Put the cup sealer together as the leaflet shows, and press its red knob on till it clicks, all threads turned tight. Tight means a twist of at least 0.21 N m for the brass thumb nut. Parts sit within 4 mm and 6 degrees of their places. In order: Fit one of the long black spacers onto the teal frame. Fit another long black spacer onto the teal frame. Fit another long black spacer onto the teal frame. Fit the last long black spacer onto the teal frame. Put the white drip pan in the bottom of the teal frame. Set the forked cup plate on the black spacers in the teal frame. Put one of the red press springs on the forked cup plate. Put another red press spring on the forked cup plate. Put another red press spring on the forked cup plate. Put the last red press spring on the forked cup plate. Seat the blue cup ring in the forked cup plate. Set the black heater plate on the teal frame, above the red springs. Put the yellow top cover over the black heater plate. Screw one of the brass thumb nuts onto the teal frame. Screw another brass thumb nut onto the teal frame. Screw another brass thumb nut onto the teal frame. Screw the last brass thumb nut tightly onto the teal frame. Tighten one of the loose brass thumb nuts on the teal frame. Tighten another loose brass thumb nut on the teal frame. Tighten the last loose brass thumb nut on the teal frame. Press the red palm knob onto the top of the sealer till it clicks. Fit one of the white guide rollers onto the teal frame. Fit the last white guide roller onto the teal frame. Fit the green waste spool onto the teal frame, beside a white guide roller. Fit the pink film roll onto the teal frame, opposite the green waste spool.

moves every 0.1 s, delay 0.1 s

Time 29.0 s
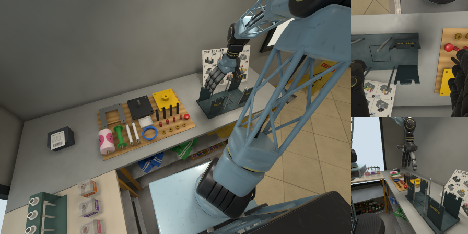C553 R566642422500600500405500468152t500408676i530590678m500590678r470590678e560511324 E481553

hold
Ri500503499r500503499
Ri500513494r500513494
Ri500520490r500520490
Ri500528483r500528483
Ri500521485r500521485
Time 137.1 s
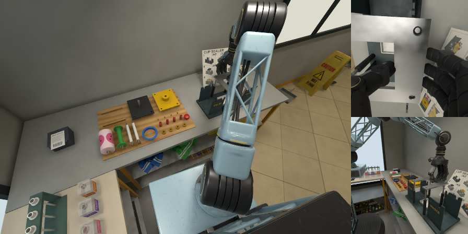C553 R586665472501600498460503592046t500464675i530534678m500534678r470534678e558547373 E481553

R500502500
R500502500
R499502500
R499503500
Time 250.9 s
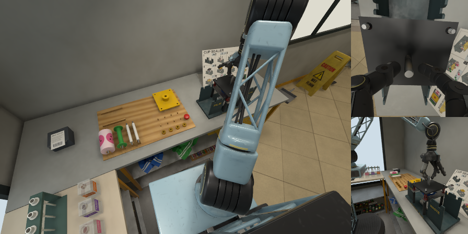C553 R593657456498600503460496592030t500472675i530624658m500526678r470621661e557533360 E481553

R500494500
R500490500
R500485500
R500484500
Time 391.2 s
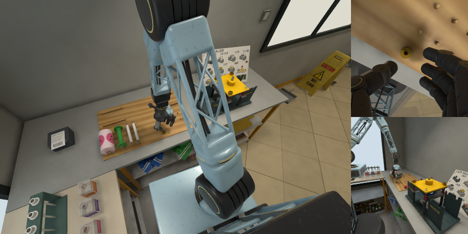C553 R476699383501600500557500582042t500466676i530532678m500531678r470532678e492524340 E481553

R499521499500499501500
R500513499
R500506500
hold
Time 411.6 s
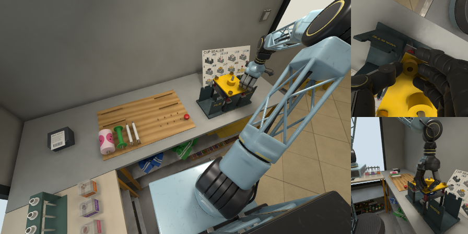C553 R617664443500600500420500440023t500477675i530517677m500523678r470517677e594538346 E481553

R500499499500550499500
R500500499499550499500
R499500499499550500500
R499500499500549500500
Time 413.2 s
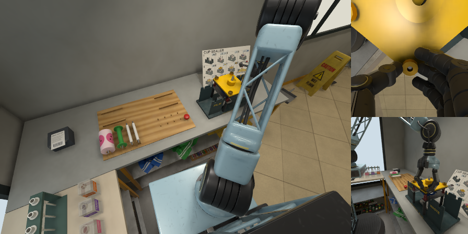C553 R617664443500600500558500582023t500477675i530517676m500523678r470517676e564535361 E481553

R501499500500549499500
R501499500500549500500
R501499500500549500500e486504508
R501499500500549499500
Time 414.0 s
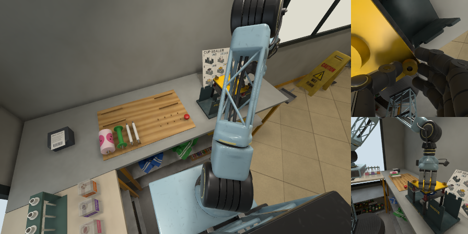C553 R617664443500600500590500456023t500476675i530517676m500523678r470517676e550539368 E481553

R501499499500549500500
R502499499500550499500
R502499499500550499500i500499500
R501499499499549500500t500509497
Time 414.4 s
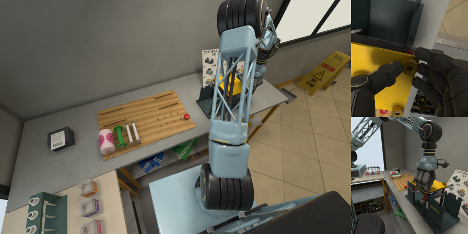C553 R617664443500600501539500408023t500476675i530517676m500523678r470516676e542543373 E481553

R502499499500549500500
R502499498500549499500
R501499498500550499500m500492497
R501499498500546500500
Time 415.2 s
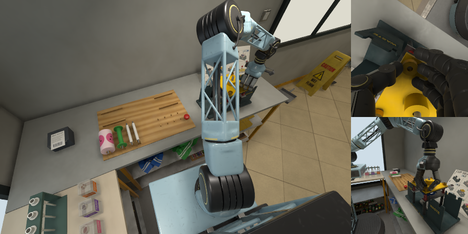C553 R617664443500600500432500426024t500476676i530516676m500524679r470516676e531551380 E481553

R500500498500506500500
Rt500499499i500502500m500501499r500502500
Rt500499500i500502500r500502500
Rt500496500i500505500m500504500r500505500
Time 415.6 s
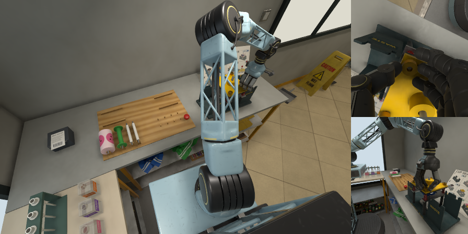C553 R617664443500600500428500430027t500474676i530518676m500525678r470517676e531552380 E481553

Rt500493500i500509501m500505500r500510501
Rt500493500i500509501
Rt500497500i500507501m500502500r500507501
R500500500500495500500i500504501
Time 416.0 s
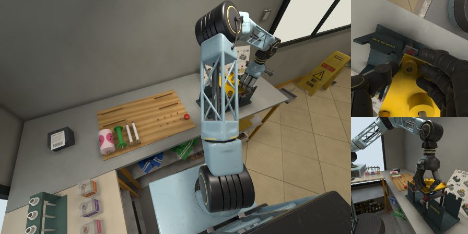C553 R617664443500600500429500430038t500468676i530527677m500529678r470527677e531552380 E481553

R500500500500484500500
R500500500500472500500
R500499500500462500500
R500499500500455500500
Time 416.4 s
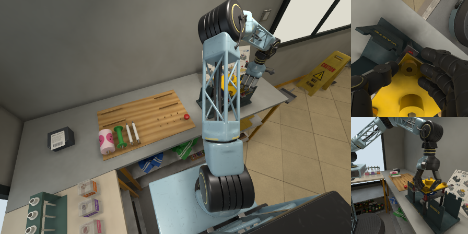C553 R617664443500600500457500410038t500468676i530528678m500529678r470528678e534549378 E481553

R500500500500452501500
R499500500500451501500
R500500500500451500500
R500499500500451500500
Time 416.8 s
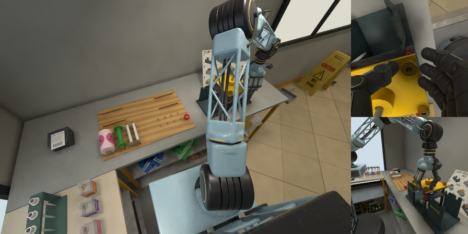C553 R617664443500600500525500403038t500468676i530528678m500529678r470528678e541544374 E481553

R500499500500451501500
R500499500500451501500
R500500499500451500500
R499500499500451500500
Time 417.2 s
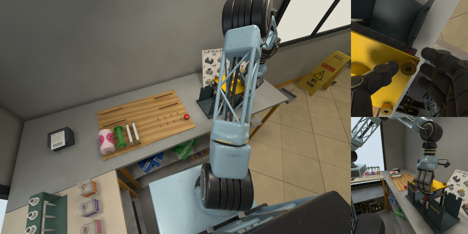C553 R617664443500600500582500443038t500468676i530528678m500529678r470528678e548540369 E481553

R500500500500451501500
R500500500500451501500
R500500500500451501500
R499499500500451500500
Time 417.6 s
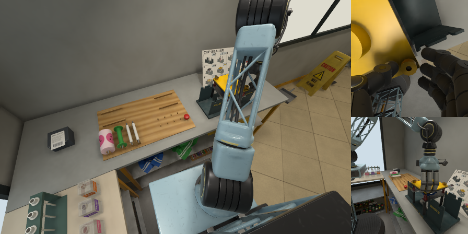C553 R617664443500600500600500510038t500468676i530528678m500529678r470528678e556537365 E481553

R500500500500451500500
R500500500500451501500
R500500500500451501500
R500499500500451501500
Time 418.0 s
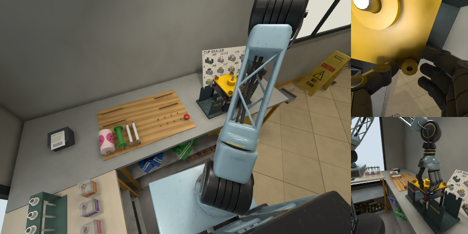C553 R617664443500600500570500572038t500468676i530528678m500529678r470528678e563535361 E481553

R499500500500450501500
R500500500500450501500
R501500499500451500500
R500500500500451500500
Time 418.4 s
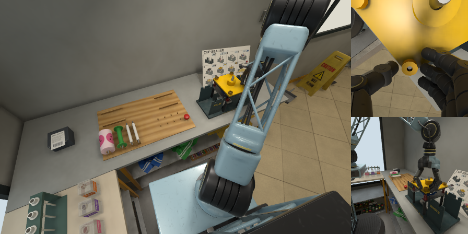C553 R617664443500600500506500600038t500468676i530528678m500529678r470528678e570535357 E481553

R499500500500451501500
R500500500500451501500
R501500500500451500500
R500500500501451500500
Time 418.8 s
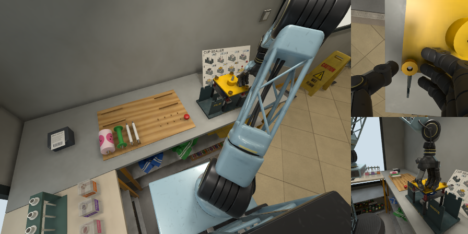C553 R617664443500600500440500580038t500468676i530528678m500529678r470528678e577535354 E481553

R499500500500451501500
R500500500500451501500
R500500500500451500500
R500499500500451500500
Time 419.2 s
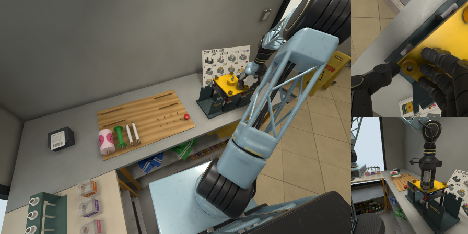C553 R617664443500600500402500522038t500468676i530528678m500529678r470528678e585536350 E481553

R500499500500451500500
R500500500500451501500
R500501499500451501500
R500500500500451500500
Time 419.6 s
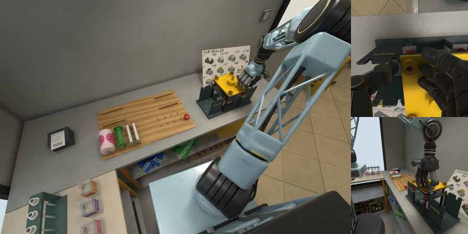C553 R617664443500600500412500453038t500468676i530528678m500529678r470528678e592538347 E481553

R500499500501457500500
R499499500501466500500t500501500i500499500m500499500
R500500499500476500500t500504500i500496500m500495500r500496500
R500501500500482500500t500508500i500492500m500492500r500493500
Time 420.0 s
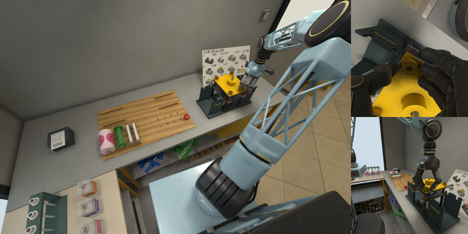C553 R617664443500600500446500416035t500469676i530527678m500528678r470528678e597539344 E481553

R499501501500490501500t500510500i500495500m500495500r500490500
R500501500t500505500i500495500m500494500r500496500
R500500500500500500500t500499500i500496500m500500499r500496500
Rt500503499i500499500m500497499r500501500
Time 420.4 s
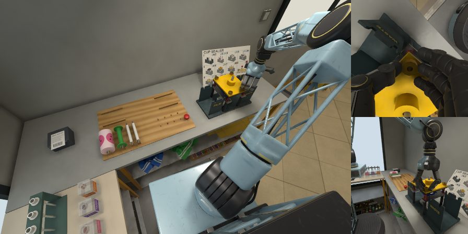C553 R617664443500600500454500411026t500474676i530520678m500524679r470520678e599540344 E481553

R500500500500501500500t500507497i500498499m500495498r500499499
R500500500500509500500t500511497i500498499m500494499r500498499
R500500500500520500500m500494498
R499500499500533500500i500498499m500493498r500498499
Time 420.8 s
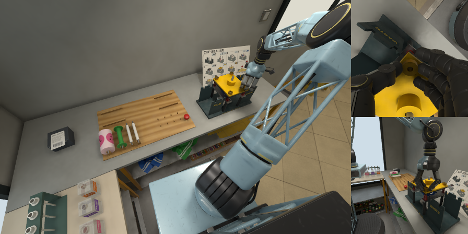C553 R617665443500600500443500418024t500477675i530518677m500524678r470518677e597539344 E481553

R499500499500543500500m500492498r500498500
R499500499499549500500i500498500
R499500499499550500500m500492498
R499500499500550500500
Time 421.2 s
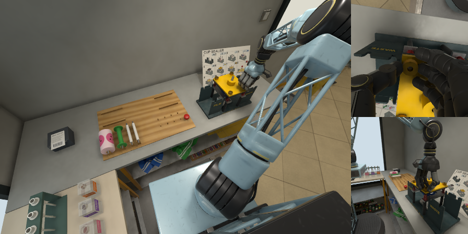C553 R618665443500600500405500469023t500477676i530517677m500524678r470517677e590537348 E481553

R499500499500550499500
R499500499500550499500t500509497i500499500m500491498r500499500
R499500499499550500500
R499500499500550500500
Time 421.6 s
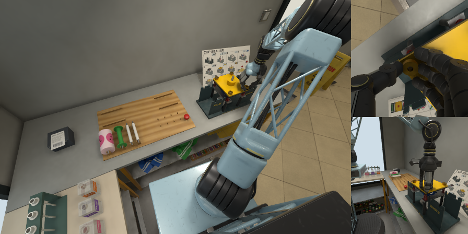C553 R618665443500600500408500539023t500477676i530516677m500524679r470516677e583535351 E481553

R499500500500550500500
R499500500500550499500
R499500500500549500500
R499500501500549500500
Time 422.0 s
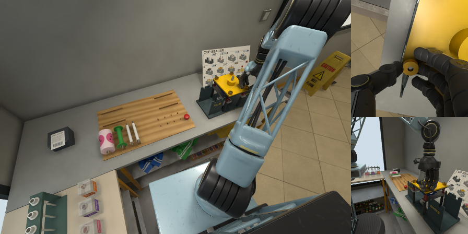C553 R617665443500600500455499589023t500478676i530515677m500524679r470516677e575534355 E481553

R499500501500549500500
R499500501499550499500
R500500501499550499500
R500500501500549499500
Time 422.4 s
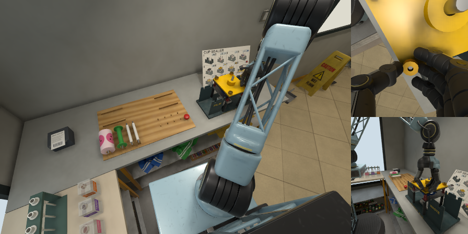C553 R617665443500600500524500597023t500477676i530515677m500524679r470516677e568535359 E481553

R500499501500549500500
R500499501500549500500
R501500501500550499500
R501499500500550499500
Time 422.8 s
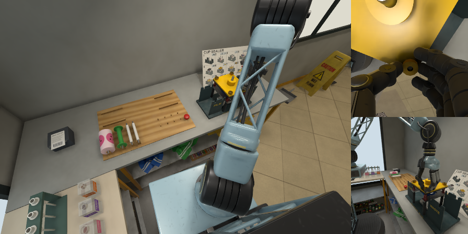C553 R617665443500600500581500558023t500477676i530515677m500523679r470516677e560536363 E481553

R501499500500549499500
R501500500500549500500
R502499500500549500500
R502499500500550499500
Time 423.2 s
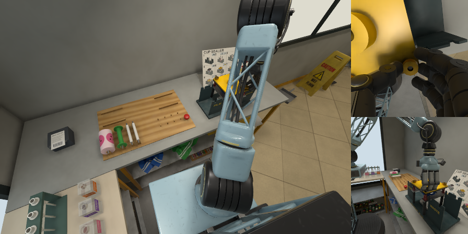C553 R617665443499600500600501492023t500477676i530515677m500524679r470516677e553538366 E481553

R502499500500550499500
R502499499500549499500m500491497r500499500
R502499499500549500500
R502499499500549500500
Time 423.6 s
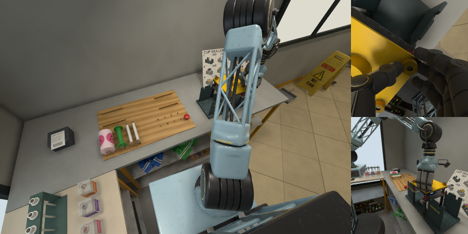C553 R617665443500600501570501429023t500477676i530515677m500523679r470515677e546541371 E481553

R502499499500550500500
R502499499499550499500
R502499498499550499500
R501499498500549499500
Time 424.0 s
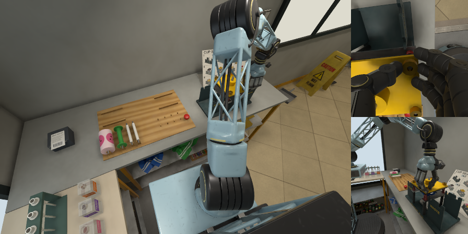C553 R617665443500600500507500400023t500477676i530515677m500523679r470515677e539546375 E481553

R501499498500549500500
R501499498500546500500
R501499498500539500500
R501499498500530499500t500506498m500494498
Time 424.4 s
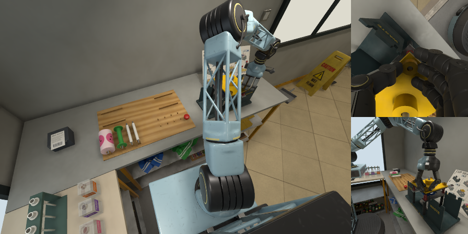C553 R617665443500600501446500416023t500477676i530515677m500523679r470515677e532550379 E481553

R501499498499521500500t500501500m500499500
R501499498499514500500t500499500i500501500m500501500r500501500
R501499498500507500500t500499500
Rt500499500i500502500m500501500r500502500
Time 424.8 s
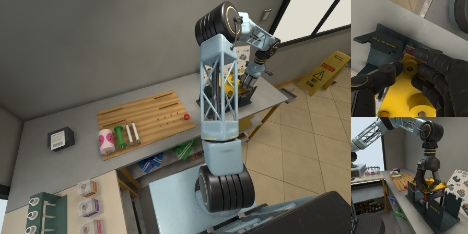C553 R617665443500600500428500430026t500475676i530516677m500525679r470515677e530552381 E481553

Rt500499500i500502500r500502500
Rt500496499i500505500m500504499r500505500
Rt500492500i500510501m500506500r500511501
Rt500493500i500510501m500504500
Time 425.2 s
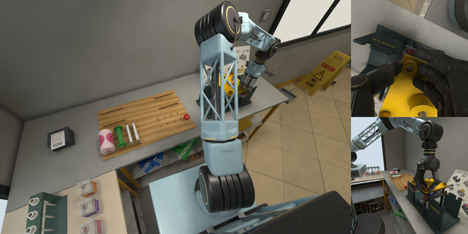C553 R617664443500600500428500430033t500472676i530521677m500528678r470521677e531552380 E481553

Rt500497500m500502500r500508501
R500500500500496500500
R500500500500486500500i500502500m500500499
R500500500500473500500
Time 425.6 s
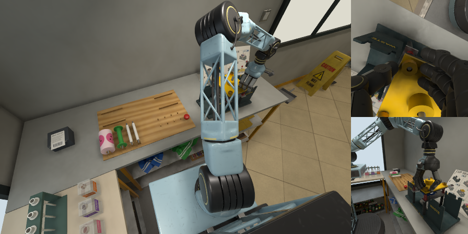C553 R617665443500600500434500425038t500468676i530528678m500529678r470528678e531552380 E481553

R500500500500462500500
R499499500500455500500
R500499499500452500500
R500500500500451501500
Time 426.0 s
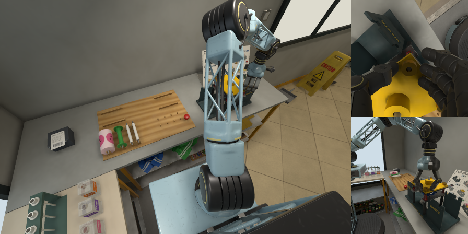C553 R617665443500600500489500401037t500468676i530529678m500529678r470528678e537546376 E481553

R500500500500451501500
R500500500500451500500
R499499500500452500500
R499499500500452500500
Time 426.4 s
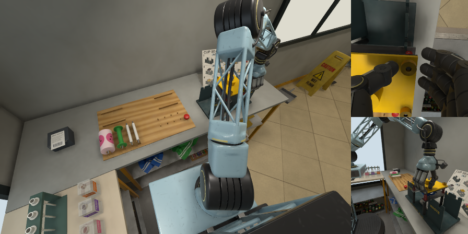C553 R617665443500600500555500417038t500468676i530529678m500529678r470528678e544542372 E481553

R500500500500452501500
R500500500500452501500
R500499500500452500500
R500500500500451500500
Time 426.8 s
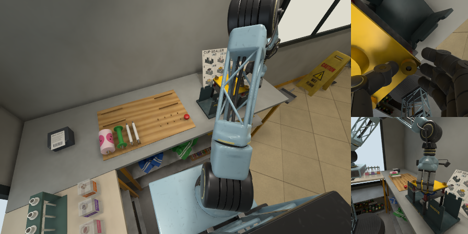C553 R617664443500600500596500471038t500468676i530529678m500529678r470528678e551539367 E481553

R500500499500451501500
R501500500500452501500
R500499500500452500500
R499500500500451500500
